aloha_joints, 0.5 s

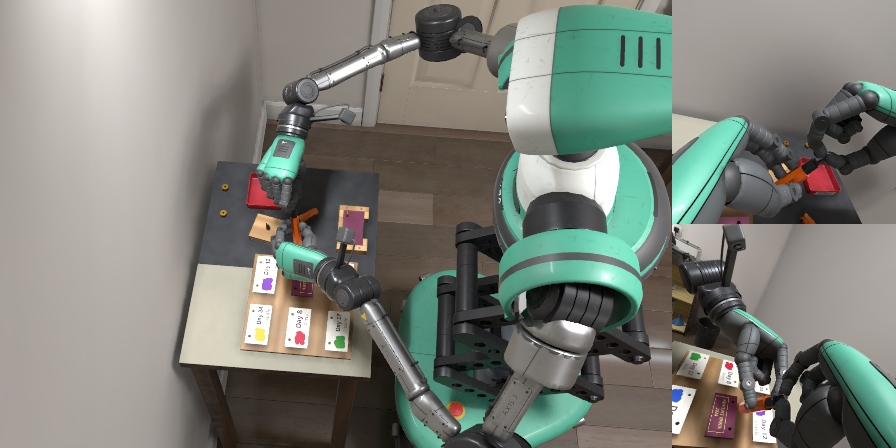R joints 65 46 -61 96 115 -50 -46, 508 -25 849, -10 45 -89, 27 87 41, 0, tips 18 36 106, 20 53 108, 6 45 63, -10 42 56, -22 42 51. L joints 28 44 -45 121 17 -31 99, 497 -1 820, 15 -87 -47, -98 -17 0, 10, tips 16 -32 126, 24 -58 126, 5 -56 126, -10 -43 57, -21 -39 54. Torso joints 181. Base. Camera 381 687 1988, 3 -52 -85, -99 -11 4
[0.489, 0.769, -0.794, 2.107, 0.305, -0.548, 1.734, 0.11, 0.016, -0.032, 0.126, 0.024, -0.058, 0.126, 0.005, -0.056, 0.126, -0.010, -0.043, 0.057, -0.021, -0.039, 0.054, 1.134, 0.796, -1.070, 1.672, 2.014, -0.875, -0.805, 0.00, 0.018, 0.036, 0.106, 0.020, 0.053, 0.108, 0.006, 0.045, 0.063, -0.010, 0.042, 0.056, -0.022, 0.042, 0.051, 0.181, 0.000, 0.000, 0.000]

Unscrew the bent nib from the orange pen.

[0.488, 0.773, -0.793, 2.108, 0.307, -0.544, 1.734, 0.00, 0.017, -0.056, 0.117, 0.021, -0.047, 0.122, 0.005, -0.044, 0.119, -0.010, -0.042, 0.057, -0.021, -0.039, 0.054, 1.149, 0.640, -0.998, 1.440, 2.132, -1.210, -1.262, 0.01, 0.018, 0.046, 0.101, 0.021, 0.043, 0.102, 0.006, 0.045, 0.063, -0.011, 0.044, 0.055, -0.022, 0.042, 0.050, 0.182, 0.000, 0.000, 0.000]
